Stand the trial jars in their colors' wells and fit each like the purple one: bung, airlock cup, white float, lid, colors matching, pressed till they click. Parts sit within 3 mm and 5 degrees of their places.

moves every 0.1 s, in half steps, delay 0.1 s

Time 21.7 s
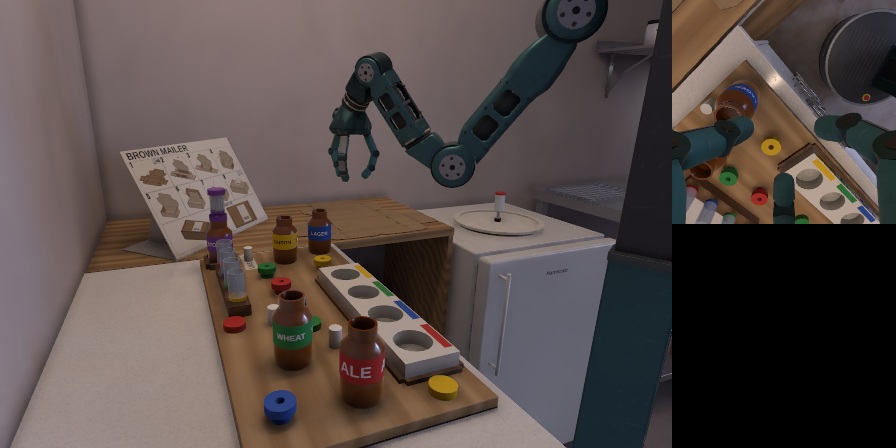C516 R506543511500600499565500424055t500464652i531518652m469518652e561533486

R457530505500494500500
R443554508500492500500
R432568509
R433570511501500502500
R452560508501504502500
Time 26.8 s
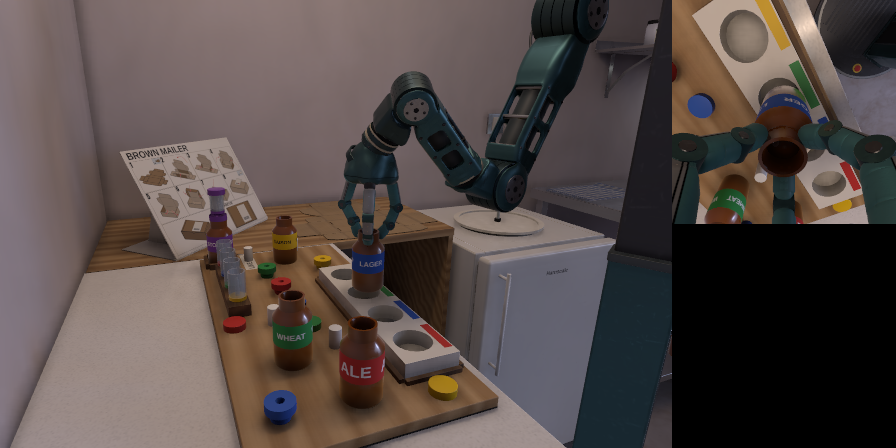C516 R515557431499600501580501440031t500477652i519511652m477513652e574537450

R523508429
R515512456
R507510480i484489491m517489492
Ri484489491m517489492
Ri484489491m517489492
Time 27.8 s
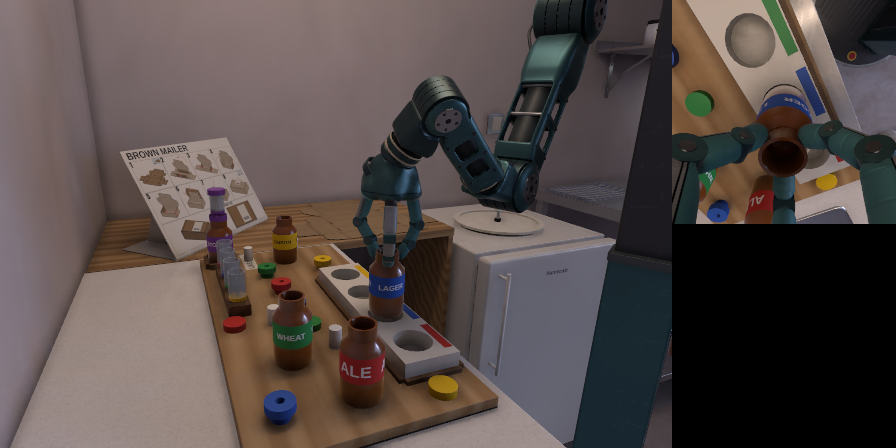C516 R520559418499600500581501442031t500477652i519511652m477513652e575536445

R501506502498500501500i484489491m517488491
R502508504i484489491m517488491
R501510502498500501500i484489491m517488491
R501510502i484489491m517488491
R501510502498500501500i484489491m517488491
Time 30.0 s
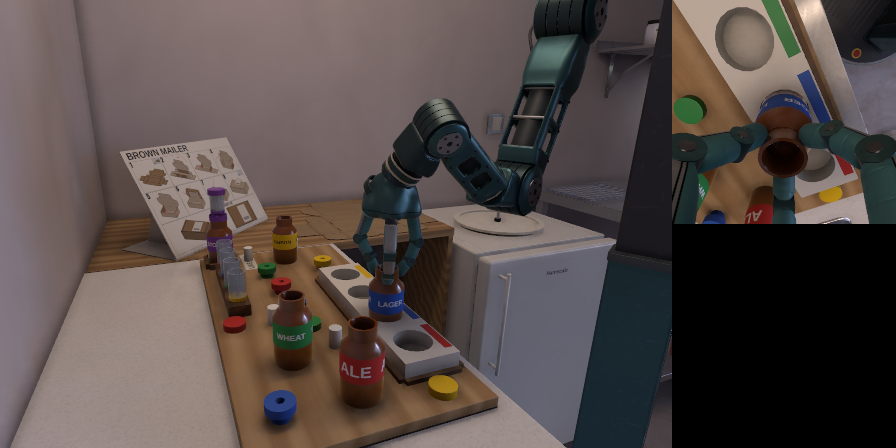C516 R520567418498600498581501442034t500475652i520512652m475514652e579539448

Rt500498500i502501500m498501500
R500500500t500494500i506504500m495503500
R501484502t500490500i510506500m492505500
R500464500m494503500
R496448493m498501500
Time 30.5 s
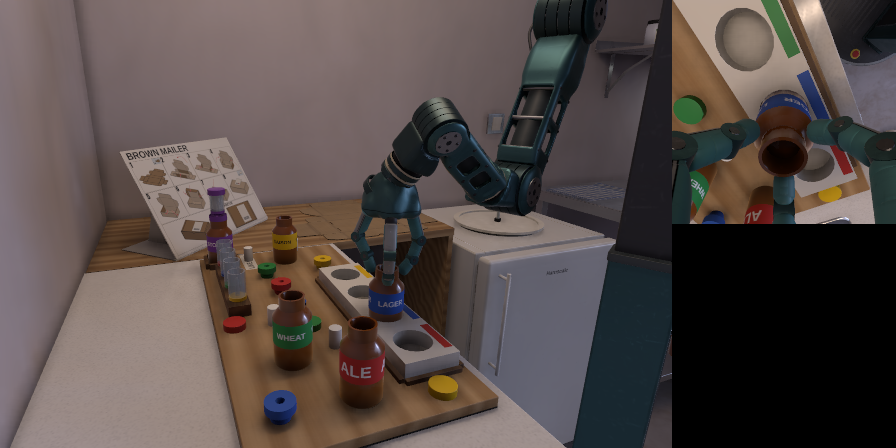C516 R520564418498600499581500442053t500466652i529517652m469518652e578538447

R491442482502498499500
R485454460502496499500
R483472434502492499500
R482486412502490499500
R482496396500492500500
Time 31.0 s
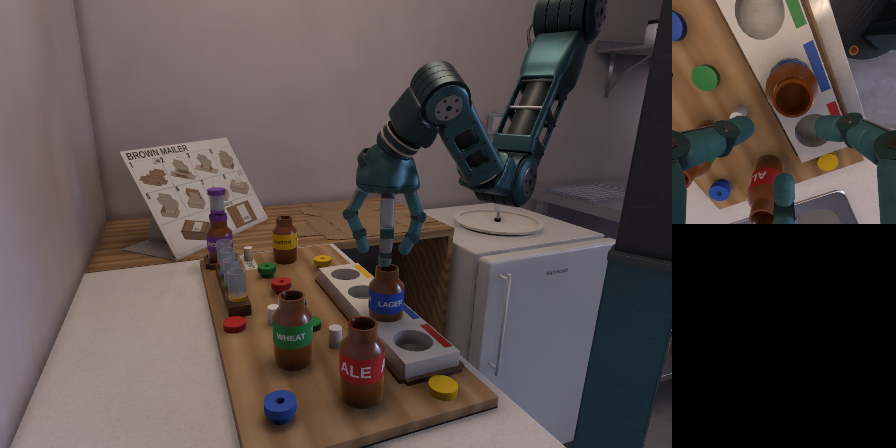C516 R516554403499600500584501446055t500464652i531518652m469518652e571530436

R479506393
R475516395500502500500m499500500
R471524404500506500500
R468530415500510500500
R475530441498510501500
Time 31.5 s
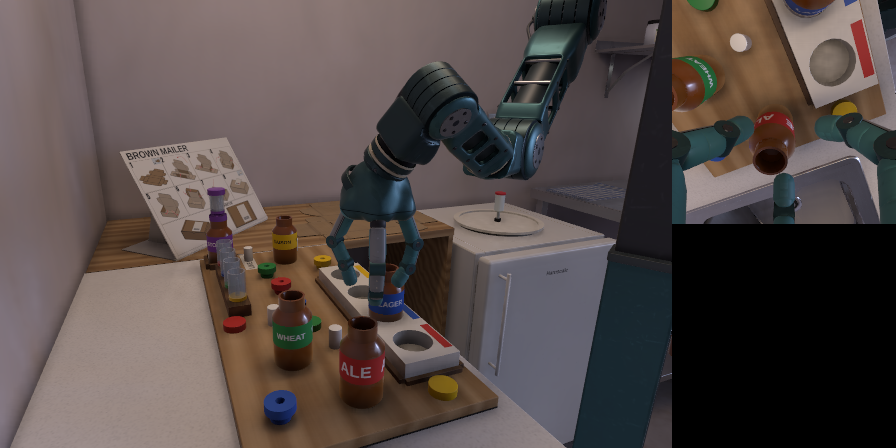C516 R510559380500600501583501444056t500464652i531518652m469518652e564513420

R485526463498508501500
R493518483
hold
hold
hold
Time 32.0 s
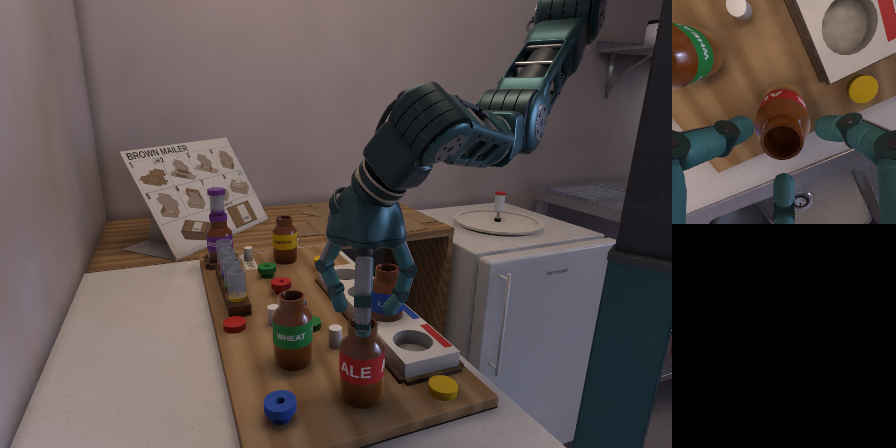C516 R508562375500600501581501441056t500464652i531518652m468518652e562507416

R496514502t500502500i499499500m501499500
R496528502t500504500i496498500m504498500
R498528501t500504500
R500520500t500504500i496498500m504498500
Rt500504500i496498500m504498500
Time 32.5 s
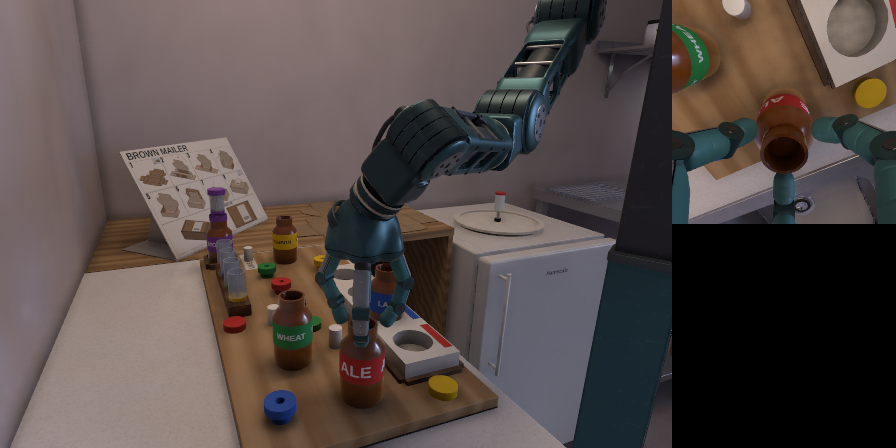C516 R507567375500600501581501441048t500468652i528516652m472516652e562507416

Rt500504500i496498500m504498500
R500500500t500504500i496498500m504498500
Rt500504500i496498500m504498500
Rt500504500i496498500m504498500
Rt500504500i496498500m499500500
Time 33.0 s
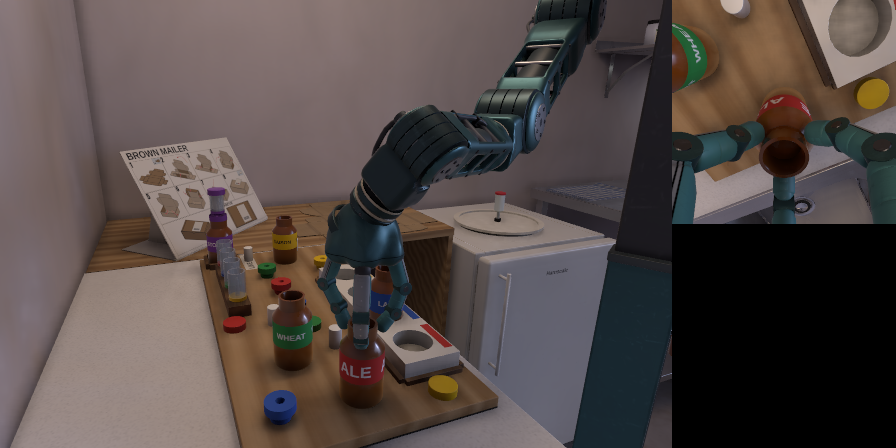C516 R507568375500600501581501441036t500475652i523513652m476514652e562507416

Rt500504500i496498500
R501498502t500501500i499500500m501499500
R501486502t500505498i493496497m509495497
R506470506500502500500t500508496i490494495m513493495
R519452522500506500500t500510496i488493494m513492494
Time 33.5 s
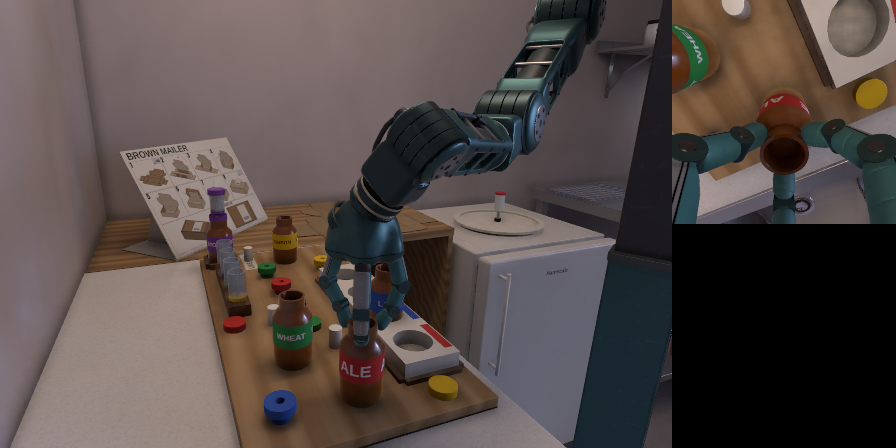C516 R507565375500600501581501441033t500477652i521512652m477513652e562508417

R536444542500508500500t500510496i487493494m513492494
R556450561500502500500
R566466571500494500500t500511495i486491493m515491493
R569490574501484497500t500513495i484490492m517490492
R563506566501480497500t500514494i483489491m519489491
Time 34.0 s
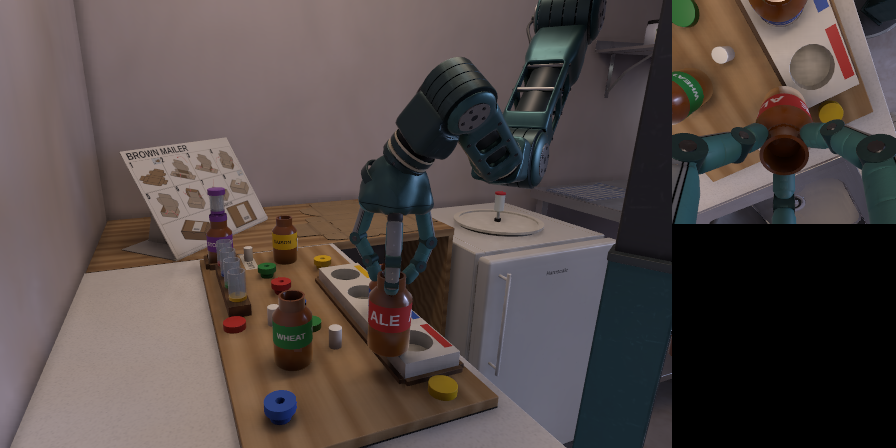C516 R521555390499600500582500442031t500477652i520512652m478513652e572525428

R546516548502482499500
R526518527502488499500i483489491
R510512510i483489491
hold
R500500500
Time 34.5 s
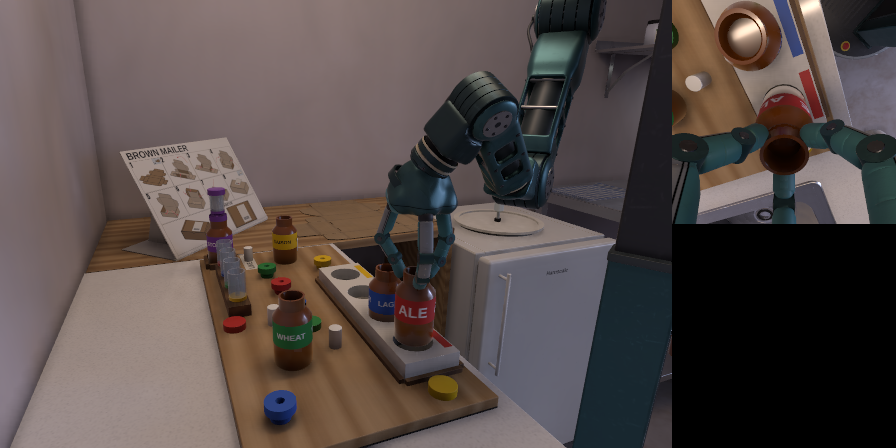C516 R527559397500600500587500450031t500477652i520512652m478513652e577532434

hold
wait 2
R500500500
R500504500
R500508500i483489491
R503510501i483489491
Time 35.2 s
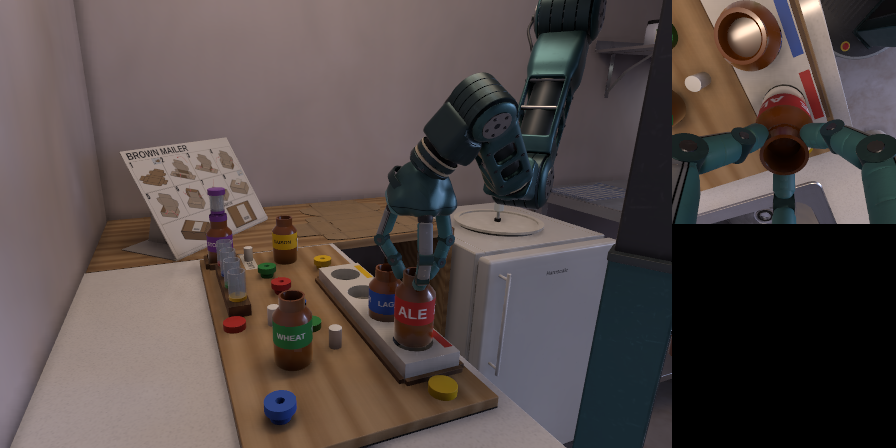C516 R527560397500600501587500450031t500477652i520512652m478513652e578532435

R503510501i483489491
R500510500i483489491
R500510500i483488491
R500508500i483488491
R500508500i483488491
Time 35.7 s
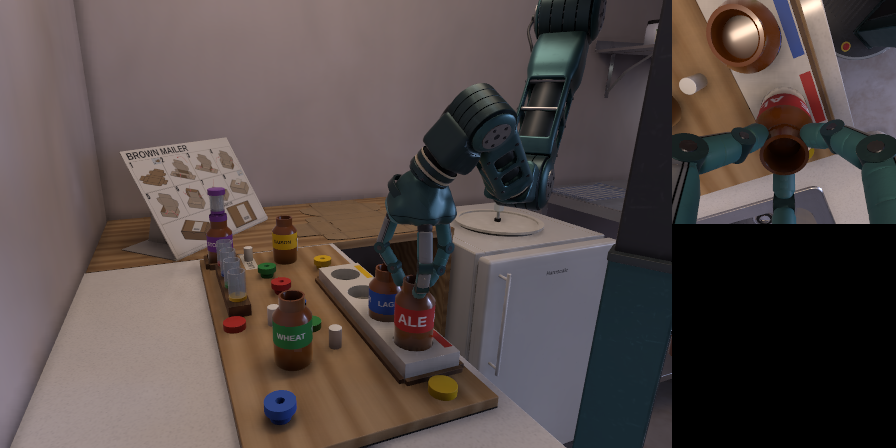C516 R528563397500600501587500450031t500477652i520512652m478513652e578533436

R500510500i484488491
R500510500i484488491
R500510500i484488491
R500508500i484488491
R501508502i484488491
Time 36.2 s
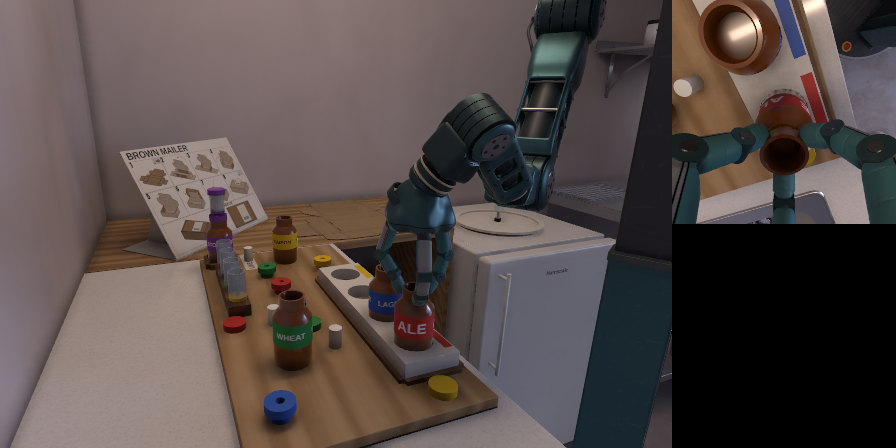C516 R527566397500600501587500450031t500477652i520512652m478513652e579534436

R501508502i484488491
Ri484488491
R501506502500500500500i484488491
R500498500i484488491
Ri484488491
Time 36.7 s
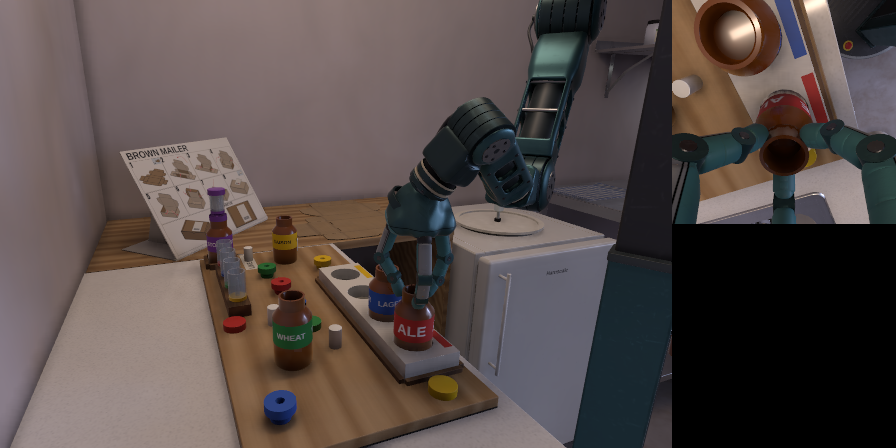C516 R527566397500600500587500450031t500477652i520511652m478513652e579534437

R500500500i484488491
Ri484488491
Ri484488491
Ri484488491
R500502500t500507497i492493496m510494496
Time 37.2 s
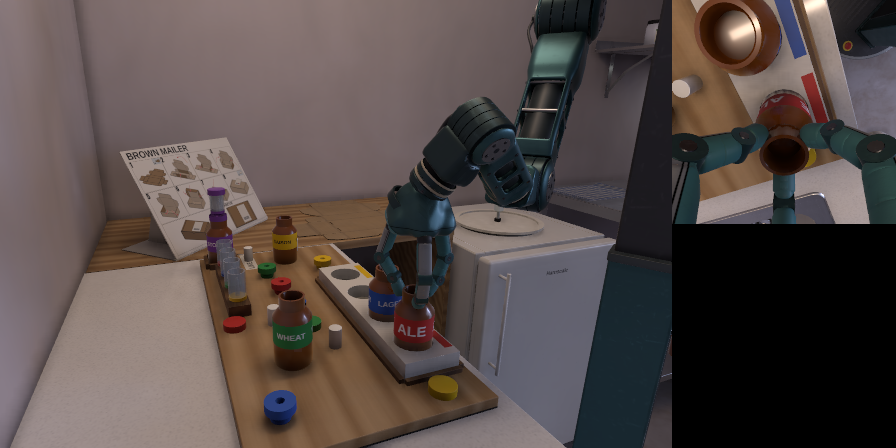C516 R528566397500600500587500450032t500477652i521512652m477513652e579534436

Rt500499500i499500500m501500500
Ri501500500m499500500
Rt500498500i501501500m499501500
R500504500t500498500i501501500m498501500
Rt500497500i502501500m498501500
R500494500t500491500i508505500m493504500
R500478500t500490500i510506500m493504500
R501460502500496500500i507504500m495503500
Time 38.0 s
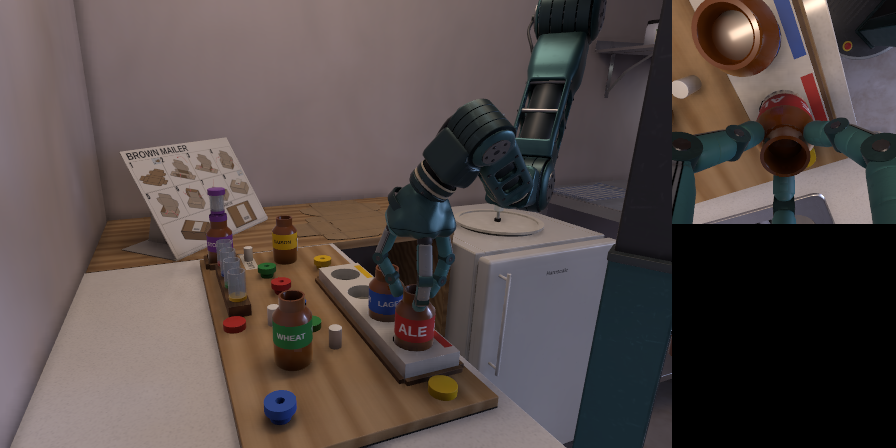C516 R528565397500600500587500450049t500468652i528516652m471517652e579534436

R503444505500490500500
R495444507500484500500
R477456508500484500500
R452476508500488500500
R425492509
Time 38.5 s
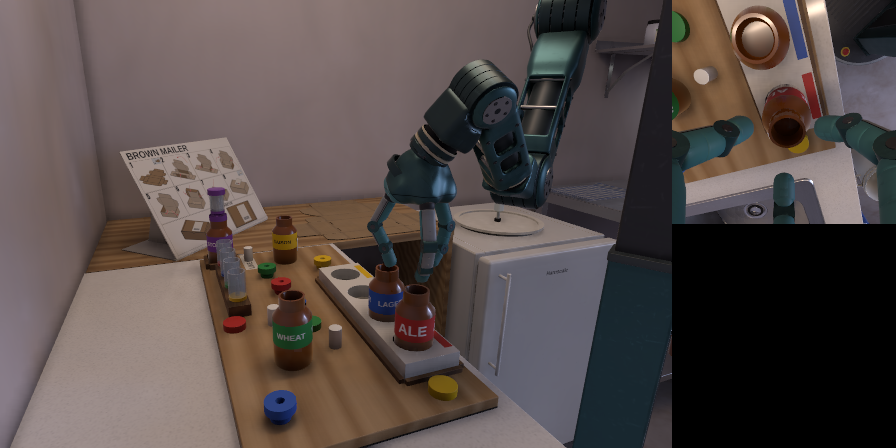C516 R523553398500600500592500460055t500464652i531518652m469518652e575531434

R408504506
R399510502500504500500
R399514498498506501500
R400518492498510501500
R407522487499512503500
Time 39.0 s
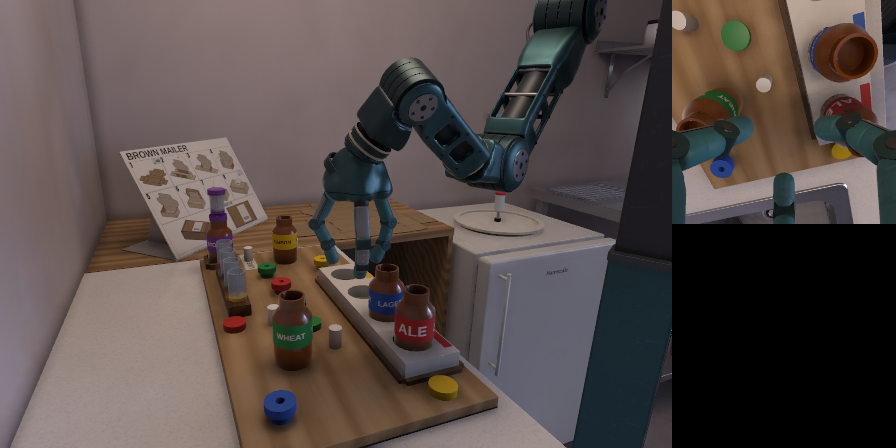C516 R501556399501600500591499458055t500464652i531518652m469518652e560521432

R414524480499512503500
R435524481499510503500
R457522484
R479518491499504503500
hold
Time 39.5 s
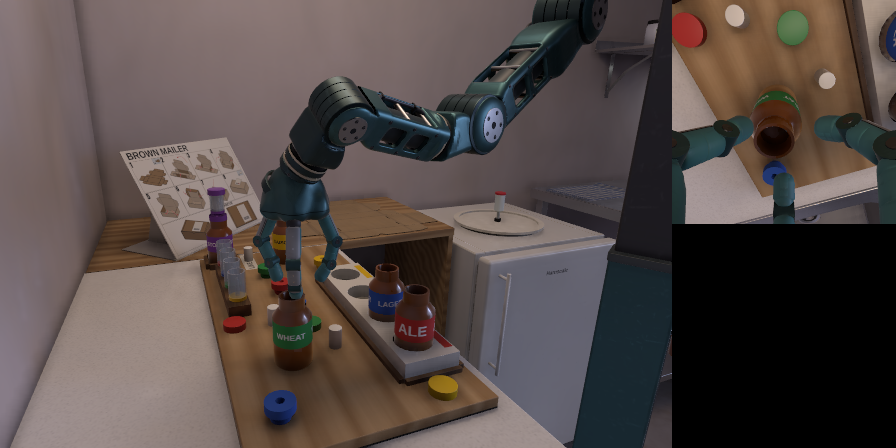C516 R483562395501600500587500451055t500464652i531518652m469518652e550506427

hold
hold
hold
R498516496t500504500i496498500m504498500
R498530496
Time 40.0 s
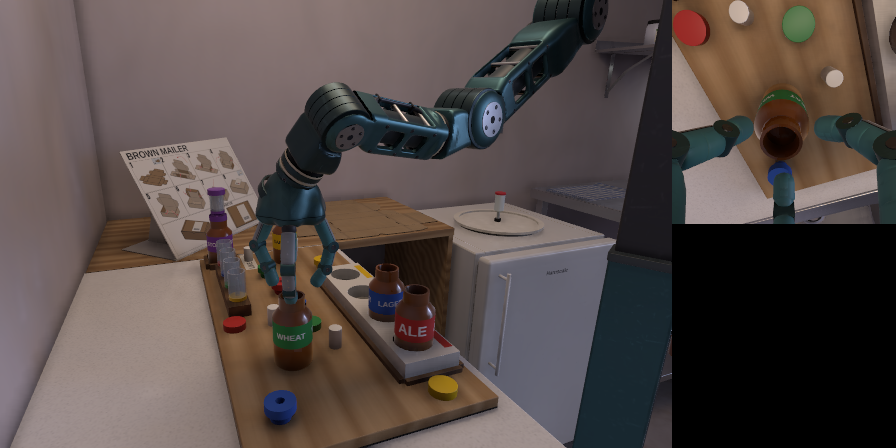C516 R483562395500600500587500450055t500464652i531518652m469518652e550506427

R499530498m504498500
R499520498t500504500i496498500m504498500
Rt500504500i496498500m504498500
R500502500m504498500
Rt500504500i496498500m504498500
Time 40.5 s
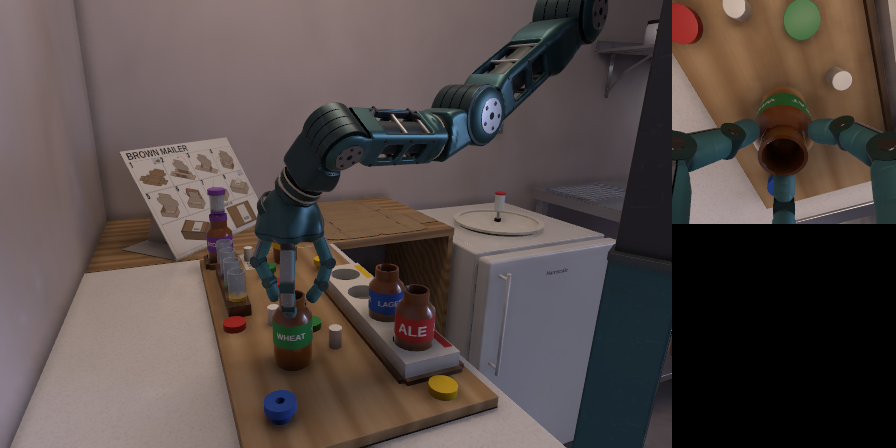C516 R483568394500600500587500450042t500471652i525515652m475514652e549505427

Rt500504500i496498500m504498500
Rm501500500
Rt500501501i496498501
Rt500502499i497498499m504497498
R501500502t500507497i491495496m512493495
R500488504t500511495i487493493m516491493
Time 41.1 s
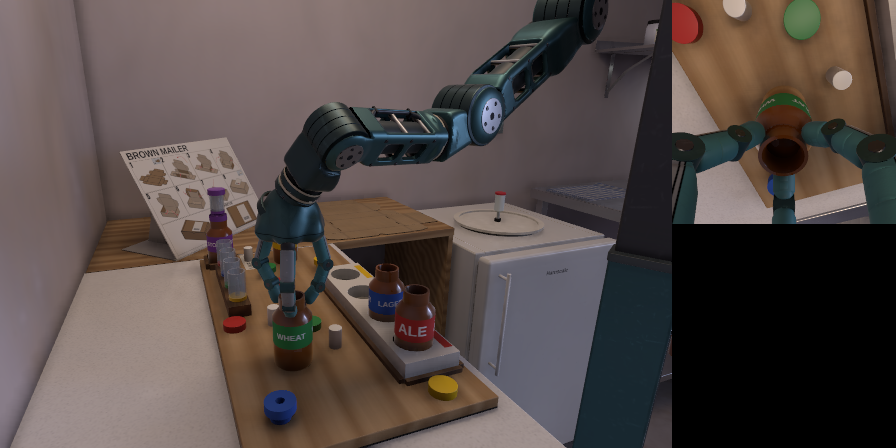C516 R483568394500600500587500450035t500474652i521512653m477513653e549505427

R500472509t500510496
R506452528t500510496m515491493
R517442552t500509497m514492494
R533450578t500511496i487493494m516490493
R544462590500498500500t500512495i485492492m518489491
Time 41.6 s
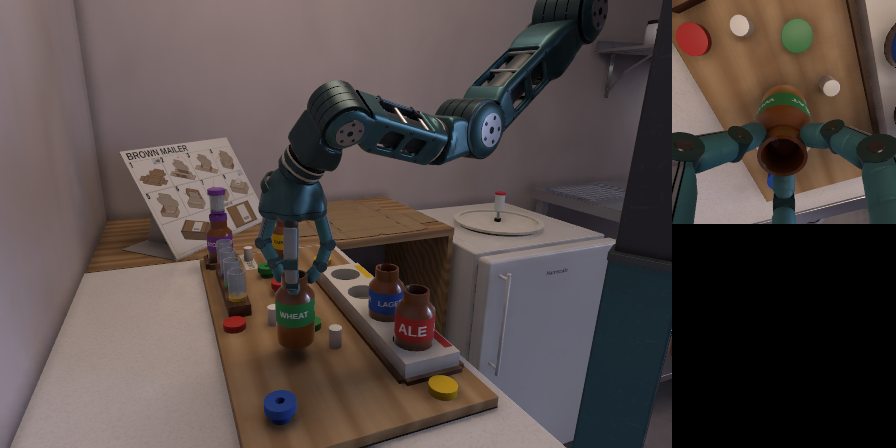C516 R485558401499600500587501450033t500475652i520512652m478513652e553516434

R556482590501494497500t500514494i483491491m519488490
R563494587
R568502584m519488490
R568506584
R563508579500502500500
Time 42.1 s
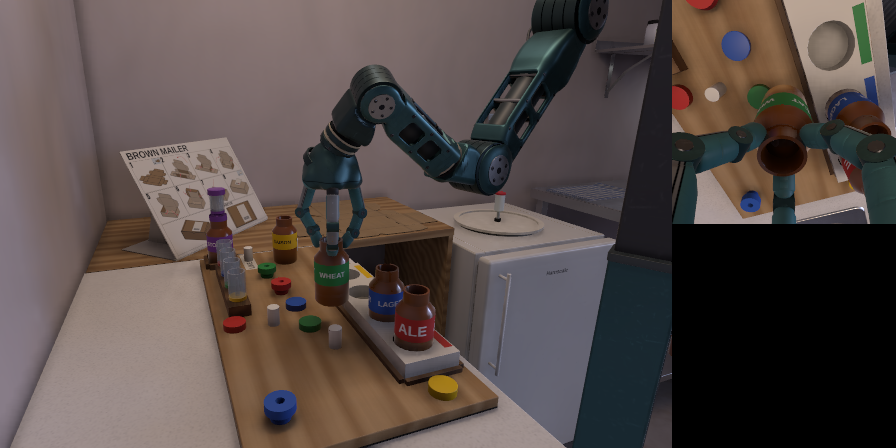C516 R500556424500600500588500452032t500475652i520511651m478513652e566533448

R556510574500504500500
R540512553
R525514534502502499500
R512508514502502499500
hold
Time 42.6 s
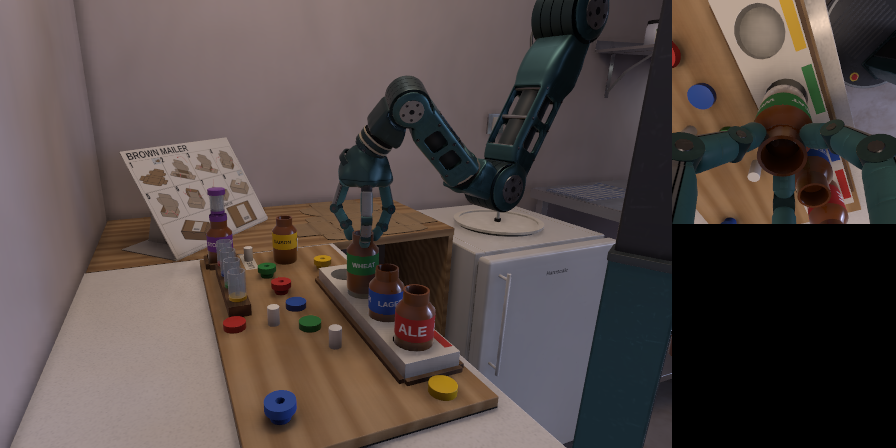C516 R512559439500600500587500451032t500475652i520511651m478513652e574539456

R499500498
hold
Ri484491492m519488490
R498498501m519488490
R497500499m519488490
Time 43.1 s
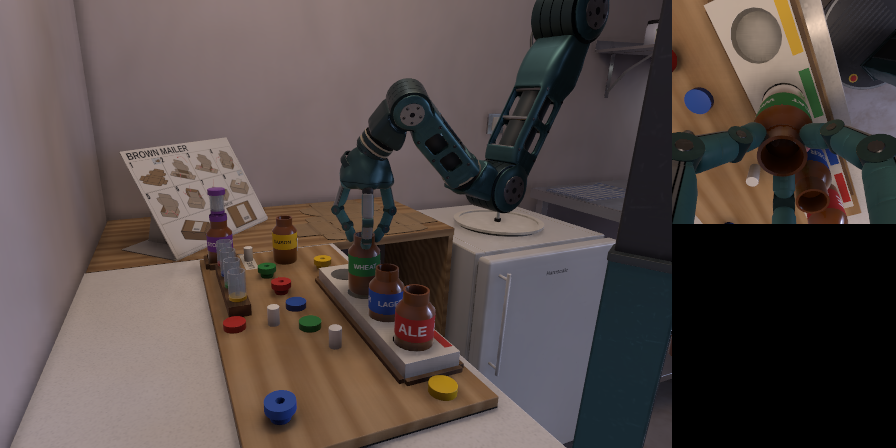C516 R512559439500600500587500450032t500475652i520511651m478513652e574539456

R499504498m519487490
R502508499m519487490
R503510501499500503500m519487490
R501510502m518487490
R501510502m518487490
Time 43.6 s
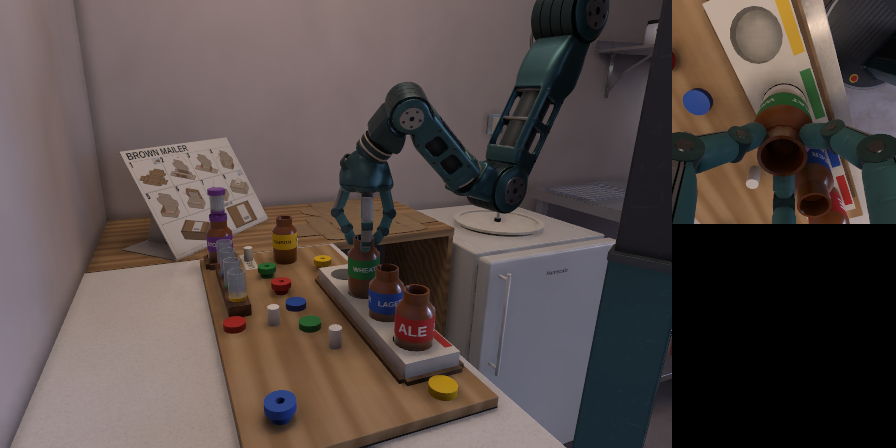C516 R511561438499600500587501450032t500475652i520511651m478513652e576540457

R503510501498500501500m518487490
R502510499m518487490
R500510500m518487490
R500510500m518487490
R501508502m518487490
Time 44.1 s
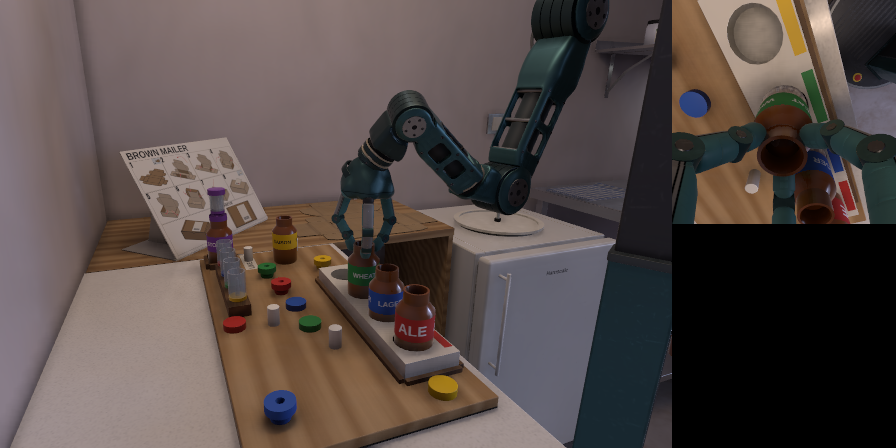C516 R511564438498600499587501450032t500475652i520511651m478513652e577541458

R500508500m518487490
R500510500m518487490
R500510500m518487490
R500508500m518487490
R501504502m518487490
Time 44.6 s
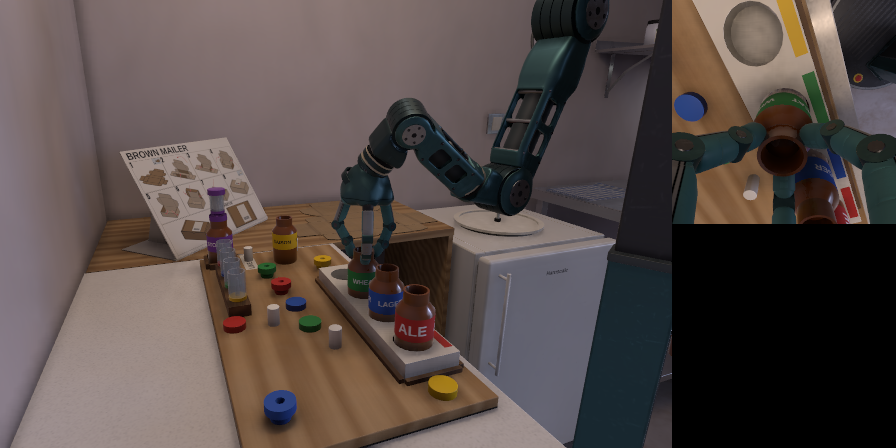C516 R511567438498600499587501450032t500475652i520512651m478513652e578541458

R503504501m518487491
Rm518487491
R500504500m518486491
R500506500t500511496i488493495m514490494
Rt500504498i496498498m505496498
Rt500499500i501500500m499500500
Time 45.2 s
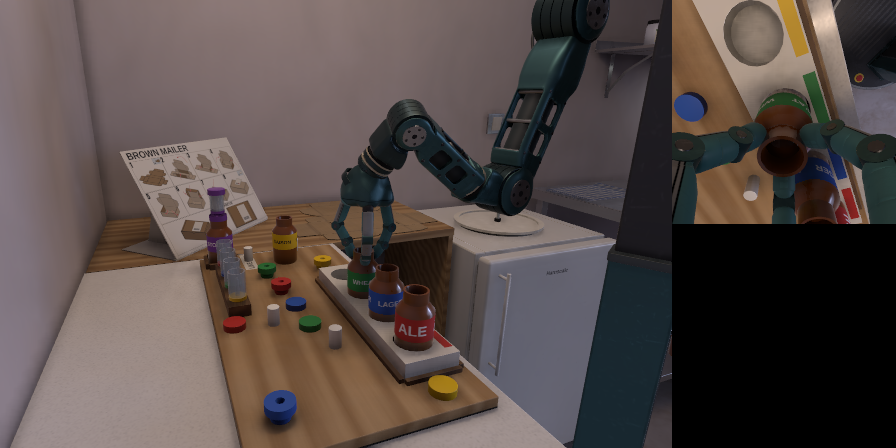C516 R511567438498600499587501450032t500475652i520512651m478513652e578541458

R500508500t500499500
Rt500498500i501501500m499501500
Rt500498500i502501500m498501500
R501498502t500494500i506504500m495503500
R503482501t500491501i510506501m492504500
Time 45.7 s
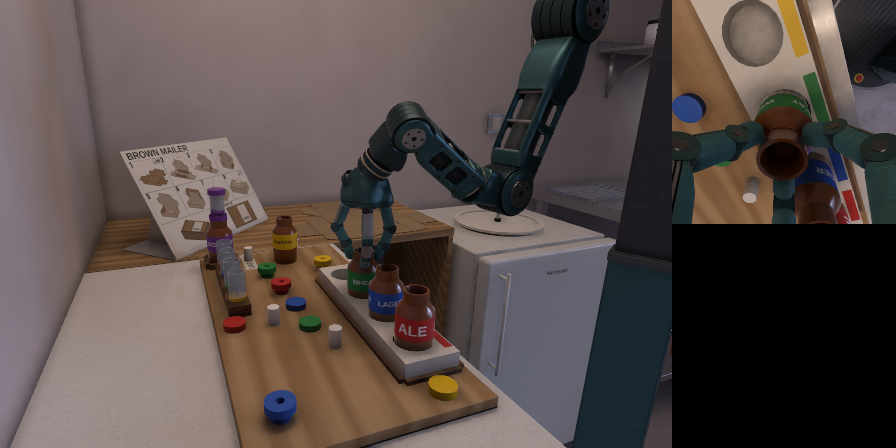C516 R511568438498600499587501450038t500472652i523513652m476514652e579541458

R499462503t500493501i508505501
R494438510
R485424522502502499500
R472434545502506499500
R458458566502510499500
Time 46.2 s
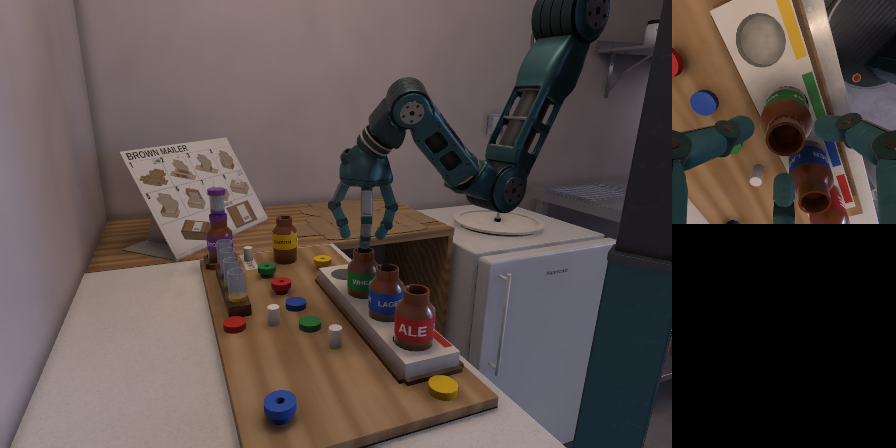C516 R509553443498600500586501449055t500464653i531518653m468518652e570538456

R448482585500512500500
R439498594500512500500
R436508596502512499500t500499500
R432512593502512499500
R430514590
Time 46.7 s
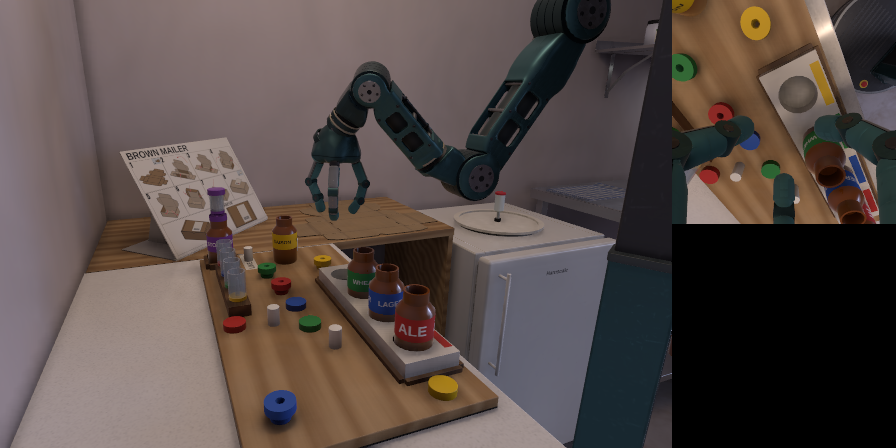C516 R493552467500600500580500440056t500464653i531518653m468518652e560533465

R429516588500500500500
R429520588500494500500
R429522588501488502500
R434526583501486502500
R441528575501484502500
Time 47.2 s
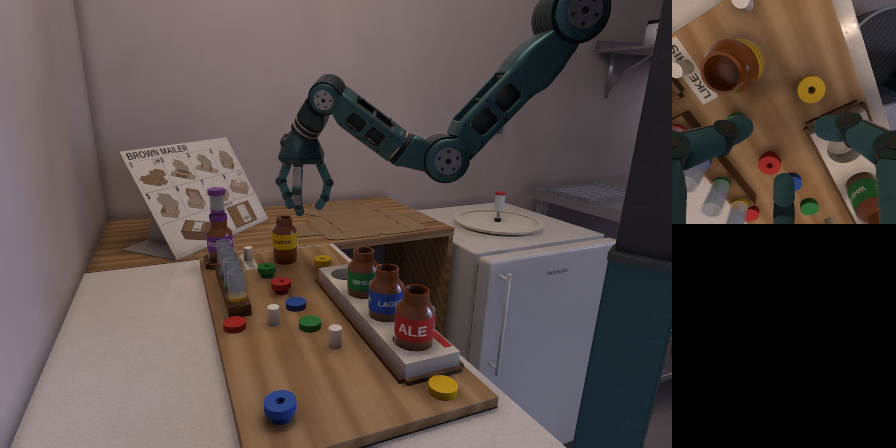C516 R475558489501600500583499444056t500464653i531518653m468518652e550526477

R454526554501488502500
R472524533501492502500
R487514514
R496506505501498502500
hold
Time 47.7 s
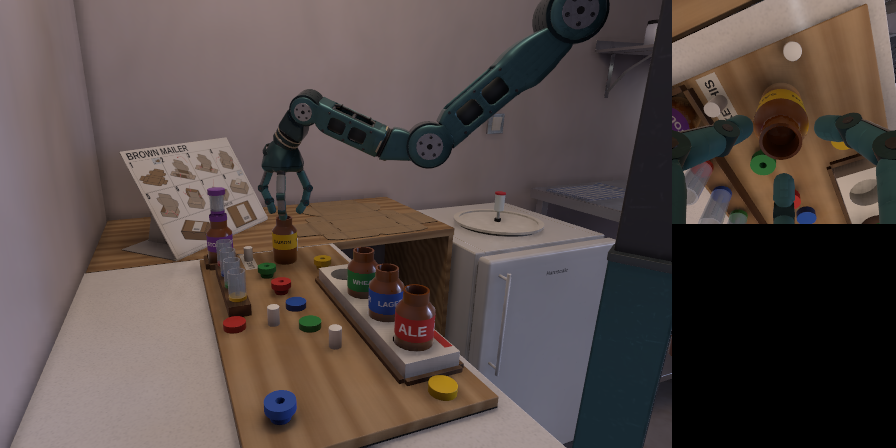C516 R468562498501600500587500450056t500463653i531518653m468518652e546522481

R502500499
R501502497t500503500i497499500m502499500
R499514498t500505500i496497500m504498500
R499528498t500505500
R499528498t500505500i496497500m504498500
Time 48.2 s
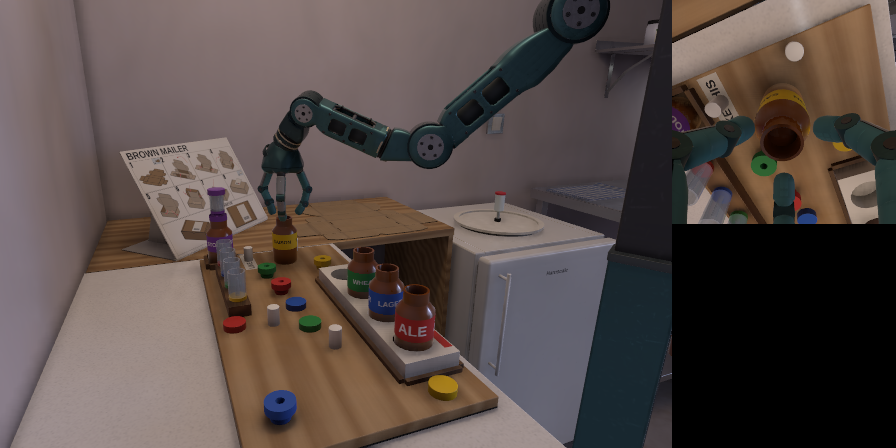C516 R468565498500600500587500450049t500468653i528516653m471517652e547523481

R501520497t500505500i496497500m504498500
R500510500t500505500i496497500m504498500
Rt500505500i496497500m504498500
R500500500t500505500i496497500m504498500
Rt500501500i496497500m504498500
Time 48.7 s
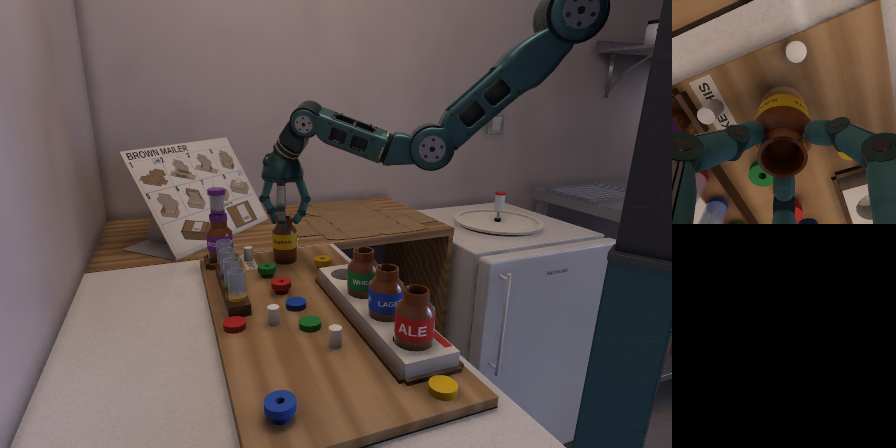C516 R468568497500600500587500450037t500474653i523513653m476514652e547523481

Ri496497500m501500500
Rt500502500i499500500m501499500
Rt500509497i493496497m508495497
R502498499t500513495i488493494m514492494
R502488499t500513495i486492493m515491493
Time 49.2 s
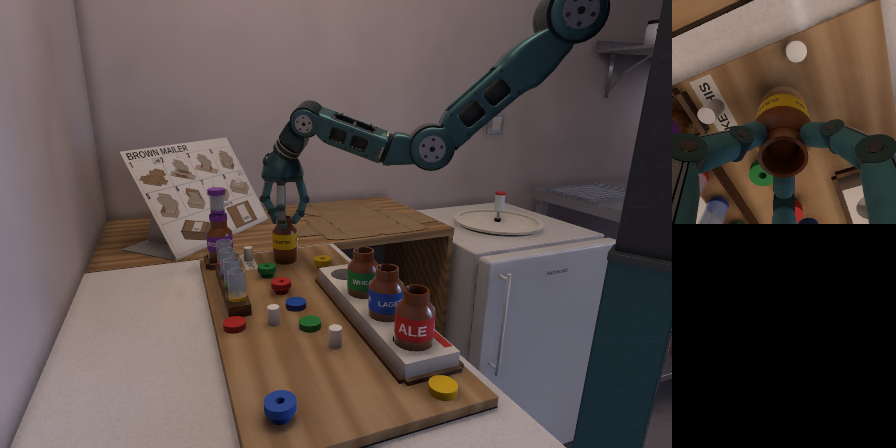C516 R468568497500600500587500450033t500476653i520512653m477513653e548524481

R506474494
R518462479500504500500t500512495i486492493m515491493
R536460462500506500500i487492494m514492494
R555464443500508500500t500513495i485491493m516491493
R565468431500508500500t500514494i483490491m518490491
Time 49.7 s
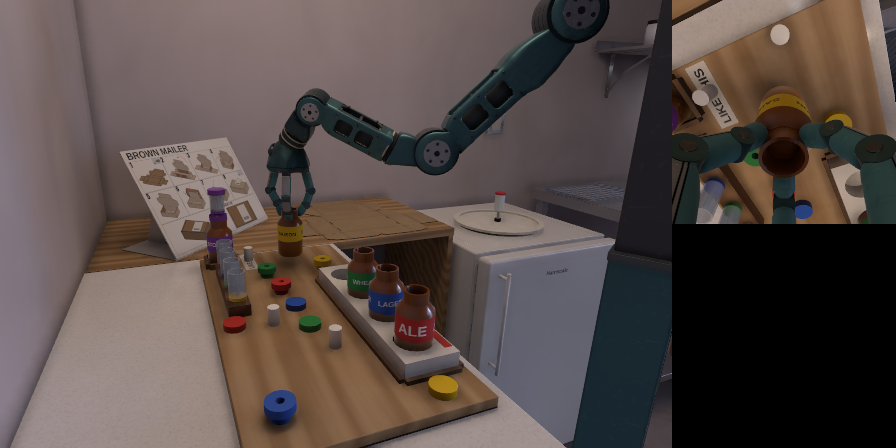C516 R477559488500600500584500446032t500476652i520511652m478513652e551527477

R573478424t500516493i482489490m519488490
R576488425
R576494425501496497500
R572498423501494497500
R567500425499492498500
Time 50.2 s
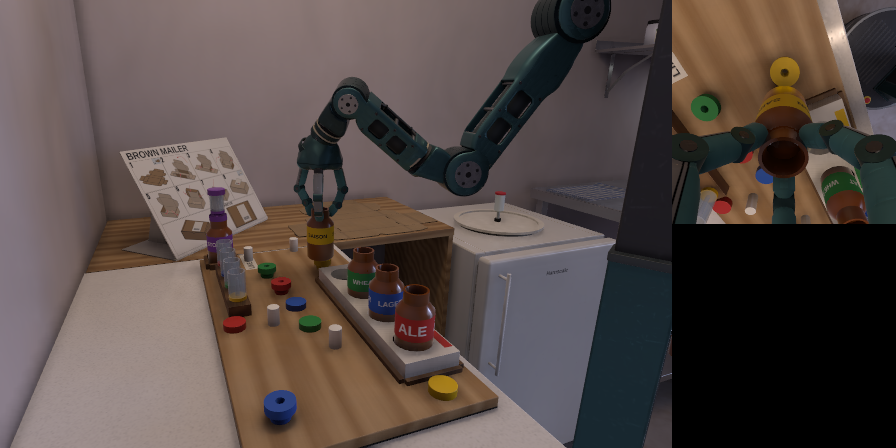C516 R494557471500600501585501447031t500476652i519511652m478513652e563536468

R560504434499494498500
R544508451499496498500
R527512470
R511508487500498500500
hold
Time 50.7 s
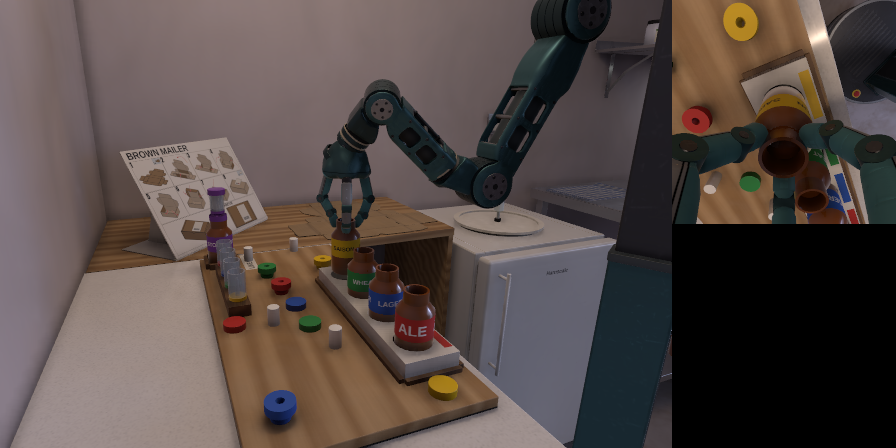C516 R504559459500600501587500450031t500476652i519511652m478513652e571539464

hold
R500498500499500498500
hold
hold
hold
R498500501
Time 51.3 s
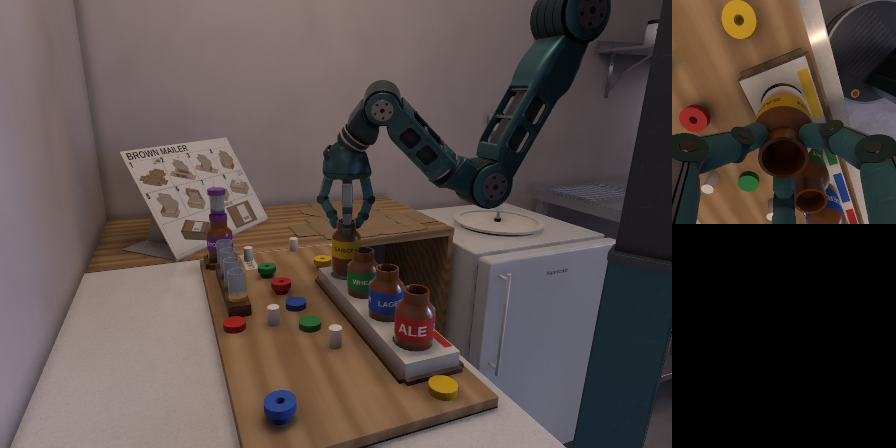C516 R504559459501600500587500450031t500476652i519511652m478513652e571539464

R498504501
R498506501
R500508500
R502510499
R502510499
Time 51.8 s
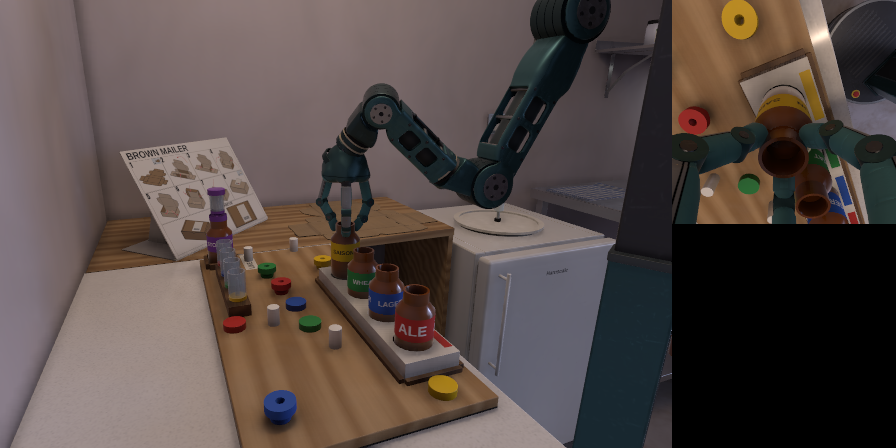C516 R503561460501600500587500450031t500476652i519511652m478513652e572540464

R500510500
R500510500
R501510502
R501510502
R500510500
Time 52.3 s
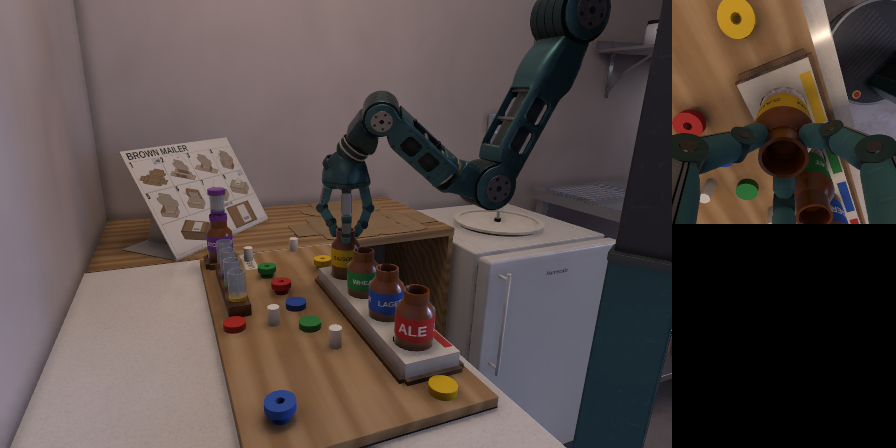C516 R503564460501600500587500450031t500476652i519511652m478513652e573540465

R500510500
R502508499
R502508499
R500510500
R500510500
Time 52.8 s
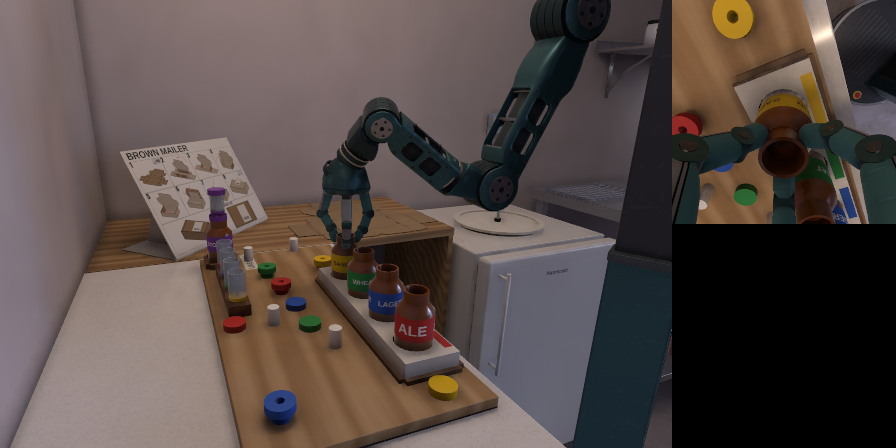C516 R503567459501600500587500450031t500477652i520511652m478513652e574541465

hold
R500498500
hold
R498500501500500500500
R500500500
